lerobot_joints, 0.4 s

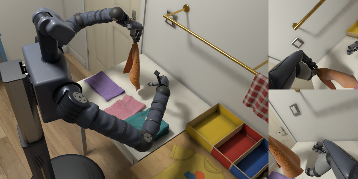R joints 55 32 -63 86 83 -34 41, 602 18 1003, -18 80 -57, 97 23 0, 65, tips 15 7 124, 21 86 126, 4 86 125, -13 87 121, -28 89 109. L joints 80 45 -56 112 53 -98 56, 568 201 1183, 10 3 -99, -99 -6 -11, 0, tips 14 -36 125, 22 -51 126, 4 -49 125, -13 -46 122, -28 -49 109. Torso joints 752. Base. Camera -91 -1002 2095, 35 63 -69, 90 -44 6
{"right_j1.pos": 54.6, "right_j2.pos": 31.6, "right_j3.pos": -62.9, "right_j4.pos": 86.3, "right_j5.pos": 82.6, "right_j6.pos": -33.9, "right_j7.pos": 41.4, "right_grip.pos": 67, "right_thumb_x.pos": 15.1, "right_thumb_y.pos": 6.8, "right_thumb_z.pos": 124.4, "right_index_x.pos": 21.0, "right_index_y.pos": 86.5, "right_index_z.pos": 125.5, "right_middle_x.pos": 4.0, "right_middle_y.pos": 86.5, "right_middle_z.pos": 125.4, "right_ring_x.pos": -12.9, "right_ring_y.pos": 86.7, "right_ring_z.pos": 121.3, "right_little_x.pos": -27.6, "right_little_y.pos": 88.8, "right_little_z.pos": 109.4, "left_j1.pos": 80.0, "left_j2.pos": 45.0, "left_j3.pos": -55.6, "left_j4.pos": 112.2, "left_j5.pos": 53.1, "left_j6.pos": -98.1, "left_j7.pos": 55.7, "left_grip.pos": 0, "left_thumb_x.pos": 14.1, "left_thumb_y.pos": -35.6, "left_thumb_z.pos": 124.9, "left_index_x.pos": 21.6, "left_index_y.pos": -50.7, "left_index_z.pos": 125.8, "left_middle_x.pos": 4.5, "left_middle_y.pos": -49.0, "left_middle_z.pos": 125.5, "left_ring_x.pos": -12.6, "left_ring_y.pos": -46.5, "left_ring_z.pos": 121.9, "left_little_x.pos": -27.8, "left_little_y.pos": -48.9, "left_little_z.pos": 109.3, "t1.pos": 751.5, "forward.pos": 0.0, "left.pos": 0.0, "turn_left.pos": 0.0}

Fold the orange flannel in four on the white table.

{"right_j1.pos": 54.6, "right_j2.pos": 31.6, "right_j3.pos": -62.9, "right_j4.pos": 86.3, "right_j5.pos": 82.6, "right_j6.pos": -33.9, "right_j7.pos": 41.4, "right_grip.pos": 67, "right_thumb_x.pos": 15.2, "right_thumb_y.pos": 6.0, "right_thumb_z.pos": 124.1, "right_index_x.pos": 21.1, "right_index_y.pos": 86.8, "right_index_z.pos": 125.1, "right_middle_x.pos": 4.0, "right_middle_y.pos": 86.4, "right_middle_z.pos": 125.5, "right_ring_x.pos": -12.8, "right_ring_y.pos": 86.7, "right_ring_z.pos": 121.3, "right_little_x.pos": -27.6, "right_little_y.pos": 88.8, "right_little_z.pos": 109.4, "left_j1.pos": 80.0, "left_j2.pos": 45.0, "left_j3.pos": -55.6, "left_j4.pos": 112.2, "left_j5.pos": 53.2, "left_j6.pos": -98.1, "left_j7.pos": 55.7, "left_grip.pos": 0, "left_thumb_x.pos": 18.0, "left_thumb_y.pos": -66.1, "left_thumb_z.pos": 111.5, "left_index_x.pos": 19.0, "left_index_y.pos": -31.8, "left_index_z.pos": 118.0, "left_middle_x.pos": 4.6, "left_middle_y.pos": -41.9, "left_middle_z.pos": 121.1, "left_ring_x.pos": -12.6, "left_ring_y.pos": -46.4, "left_ring_z.pos": 122.0, "left_little_x.pos": -27.8, "left_little_y.pos": -48.9, "left_little_z.pos": 109.3, "t1.pos": 751.6, "forward.pos": 0.0, "left.pos": 0.0, "turn_left.pos": 0.0}
